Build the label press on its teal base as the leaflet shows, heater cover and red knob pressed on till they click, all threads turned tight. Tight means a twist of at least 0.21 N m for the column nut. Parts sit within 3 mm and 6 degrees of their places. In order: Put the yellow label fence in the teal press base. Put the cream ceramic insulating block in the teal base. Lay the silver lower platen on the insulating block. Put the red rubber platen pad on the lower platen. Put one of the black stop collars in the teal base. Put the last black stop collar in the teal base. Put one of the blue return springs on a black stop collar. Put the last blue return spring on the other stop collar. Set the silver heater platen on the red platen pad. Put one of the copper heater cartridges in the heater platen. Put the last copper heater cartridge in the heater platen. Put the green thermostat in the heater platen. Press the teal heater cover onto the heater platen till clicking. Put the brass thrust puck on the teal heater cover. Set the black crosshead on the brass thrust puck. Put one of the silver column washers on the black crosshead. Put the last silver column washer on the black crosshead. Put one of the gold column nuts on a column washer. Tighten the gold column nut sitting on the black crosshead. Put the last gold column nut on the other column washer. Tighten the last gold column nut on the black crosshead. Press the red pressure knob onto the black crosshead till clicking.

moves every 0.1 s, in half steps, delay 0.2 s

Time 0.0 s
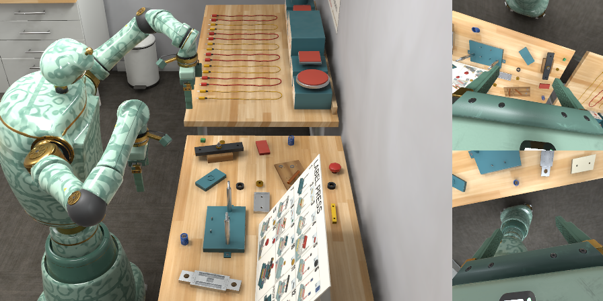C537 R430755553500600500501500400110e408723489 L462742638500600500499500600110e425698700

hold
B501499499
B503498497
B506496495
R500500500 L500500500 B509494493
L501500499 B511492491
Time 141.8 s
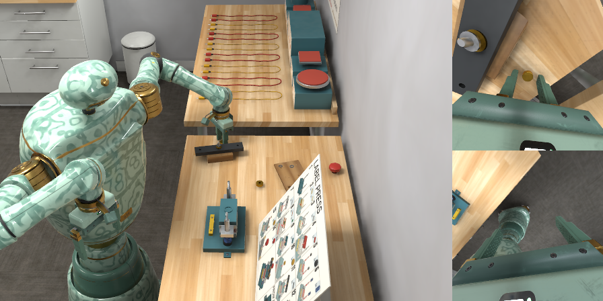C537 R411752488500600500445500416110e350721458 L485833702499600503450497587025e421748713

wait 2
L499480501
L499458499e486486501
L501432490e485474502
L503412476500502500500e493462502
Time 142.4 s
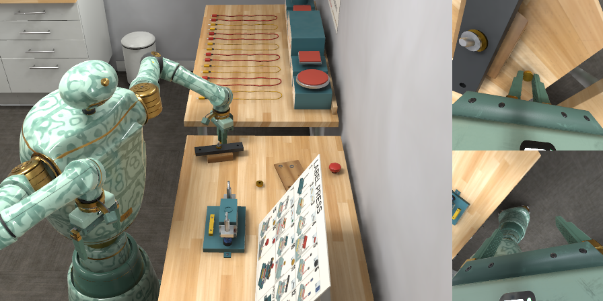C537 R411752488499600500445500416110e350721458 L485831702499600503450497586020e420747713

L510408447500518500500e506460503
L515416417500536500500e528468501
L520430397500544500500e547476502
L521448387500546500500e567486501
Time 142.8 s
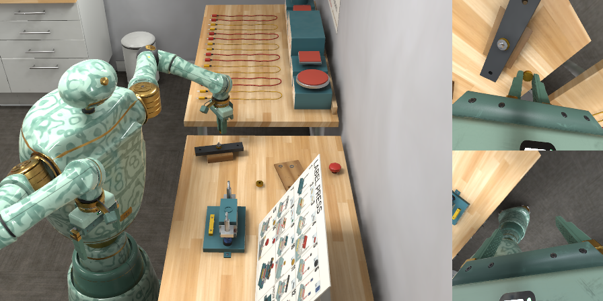C537 R411752488499600500445500416110e350721458 L486814696500600503455497589020e419741713

L522456380499546499500e586492494
L522462380497544500500e597496488
L520466378499544499500e604502480
L519468377499544499500e614506468
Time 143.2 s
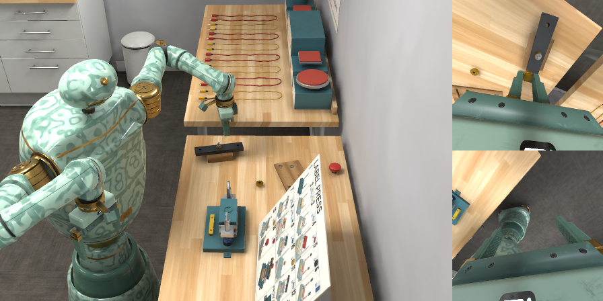C537 R411752488500600500445500416110e350721458 L491801671502600503487497599020e432737713

L516470377500546500500e622508454
L513470377500544500500e621510442
L510470375499544499500
L509470373500544497500
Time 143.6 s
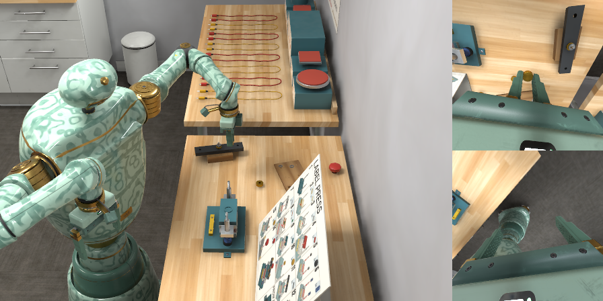C537 R411752488500600500445500416110e350721458 L495794643502600502521498598020e458737706

L502474375500544497500
L499476375499544499500e593498390
L496486376499544499500e579494385
L490496373499546499500e568504376
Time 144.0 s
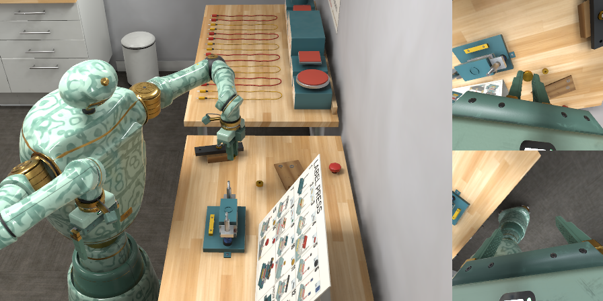C537 R411752488499600500445499416110e350721458 L497788615503600501552498585020e483741686

L485520379499544499500
L483546393499542499500
L484570424499534499500
L490582454499524499500
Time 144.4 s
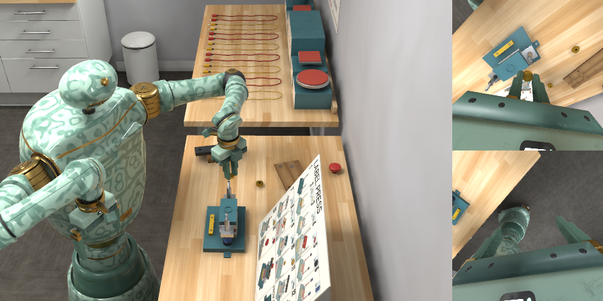C537 R411752488499600500445500416110e350721458 L494789587503600500578498563020e498742659

L496568480497512497500
L500544497
L500522503
L500508503500500500500
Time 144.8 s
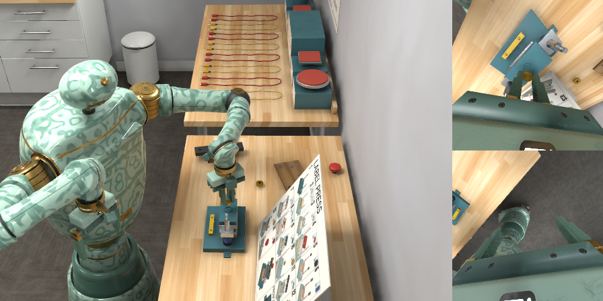C537 R411752488499600500445500416110e350721458 L491804575504600499588497547020e500752648

L500502503
hold
hold
hold
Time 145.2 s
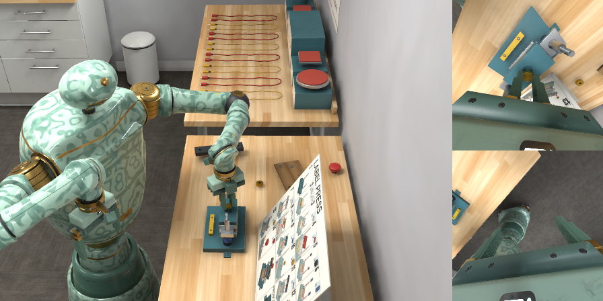C537 R411752488500600500445500416110e350721458 L491807575504600498588497547020e500754648

L499502501502500504500
L497508500503500508500
L497512500
L500512500
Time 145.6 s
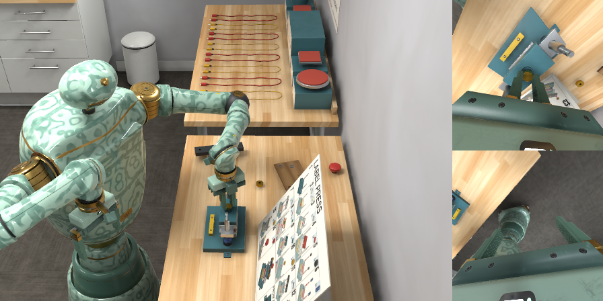C537 R411752488500600500445500416110e350721458 L491808575502600499588499547020e500754648

L500508500500500500500
hold
hold
hold
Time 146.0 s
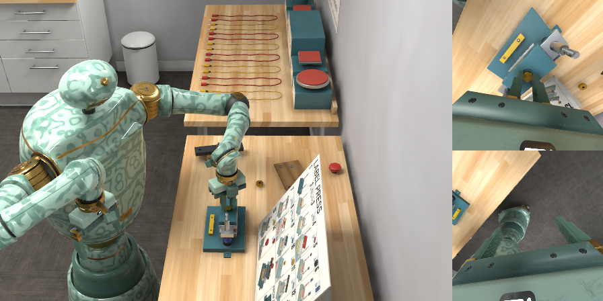C537 R411752488500600500445500416110e350721458 L491810575500600500588500547020e500756648

hold
L499500501500500500520
hold
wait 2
L500488500
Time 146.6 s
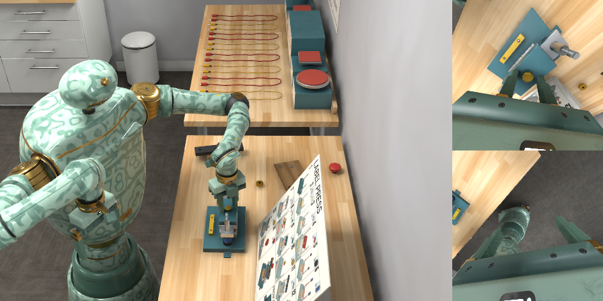C537 R411752488499600500445500416110e350721458 L491810575500600500588500547040e499756648

L500470500
L502448510500494500500
L509428529500480500500
L516426557500470500518
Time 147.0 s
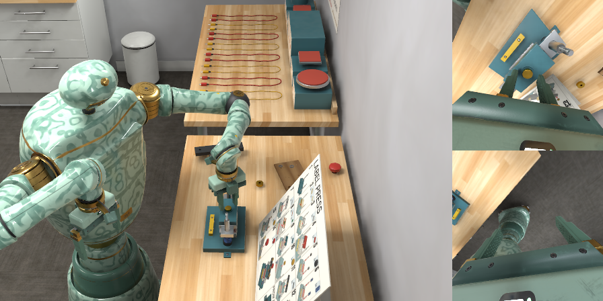C537 R411752488499600500445500416110e350721458 L491806575500600500588500547040e500754648

L520436585500466500500e479462583
L522454608501464501500
L517472619501464501500
L508488623501464501500
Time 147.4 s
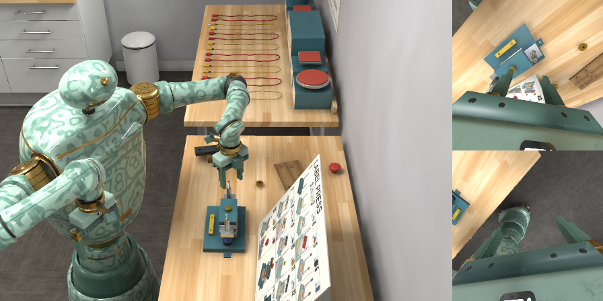C537 R411752488500600500445500416110e350721458 L495791590501600499575500566058e498744660

L498500625501464501500
L491510627501462501500
L484516623501462501500
L480522622501464501500
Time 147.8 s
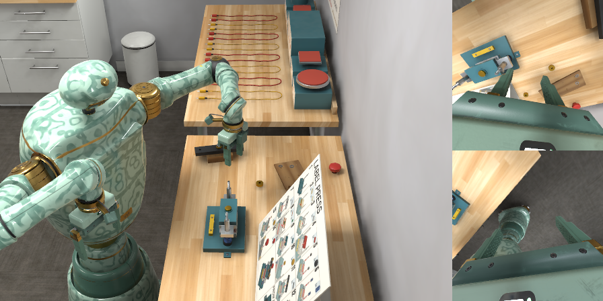C537 R411752488500600500445500416110e350721458 L497788613500600500558500582058e484740685

L475528620501464501500
L473534618500462500500
L470536615500464500500e372490547
L468542611501464501500e383498532
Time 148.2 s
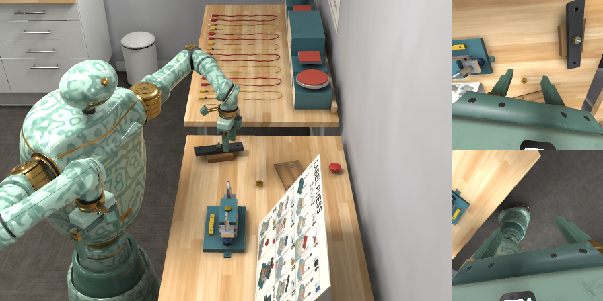C537 R411752488500600500445500416110e350721458 L493794644500600500529500596058e459738705

L468548608501464501500e391502520
L470552597503466500500e406504512
L475556579503470500500e431510505
L483554555500476500500e459514501
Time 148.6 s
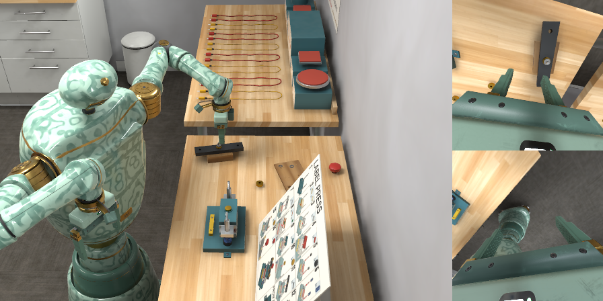C537 R411752488500600500445500416110e350721458 L486804669500600501502499600058e433737713

L490542529500484500500e482512500
L495524512503490500500
L499508501
L500500500500500500500
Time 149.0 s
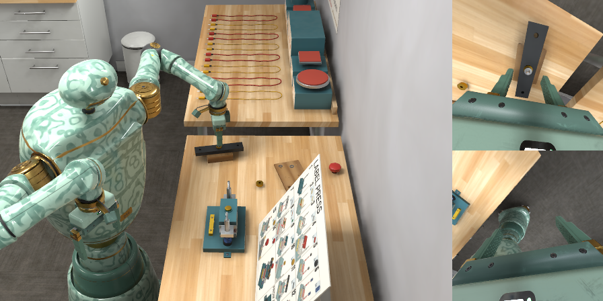C537 R411752488500600500445500416110e350721458 L483815679499600501486498599058e422739713

hold
L500500500
L500508500
L500522500
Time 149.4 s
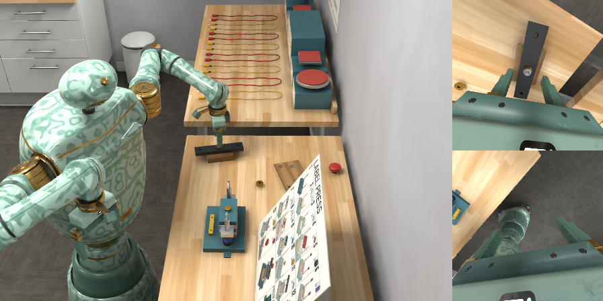C537 R411752488500600500445500416110e350721458 L483815680499600502485498599058e422739713

L500534500
L499542501e508518500
L499538501e506520500
L500526500
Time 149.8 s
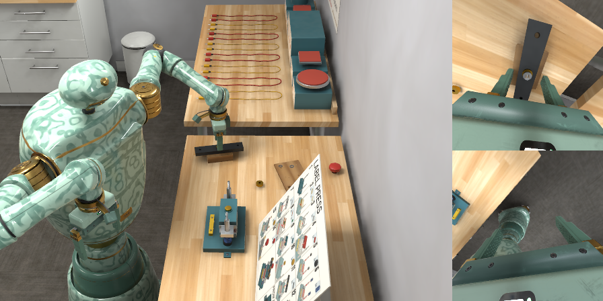C537 R411752488500600500445500416110e350721458 L483821680499600502485498599058e424740713

L500514500
hold
hold
L500498500501500499460
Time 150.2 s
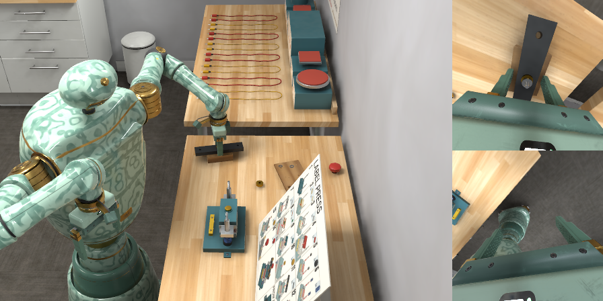C537 R411752488500600500445500416110e350721458 L483826680499600502485498599058e426743713

L500500500500500500460
L499500499500500500460
L497500500500500500490
L497500500499500501490
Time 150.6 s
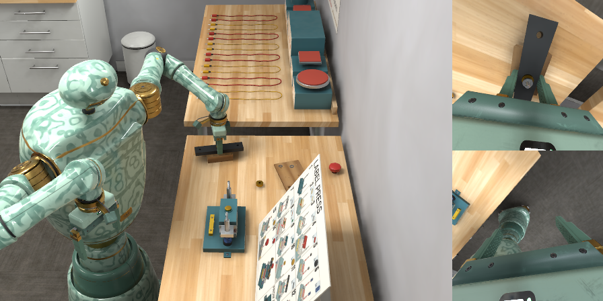C537 R411752488500600500445500416110e350721458 L483826680500600502485498599039e426743713

L500500500500500500490
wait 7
L500502500
hold
hold
L500484500
L500464497500502500500e489492501
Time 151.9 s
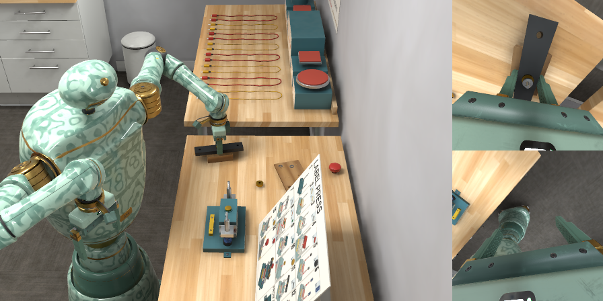C537 R411752488500600500445500416110e350721458 L483826680500600503485497599039e426743713

L505444486500512500500e493488502
L511432470500526500500e513482501
L522428439500546500500e544484499
L532428413500562500500e578490494
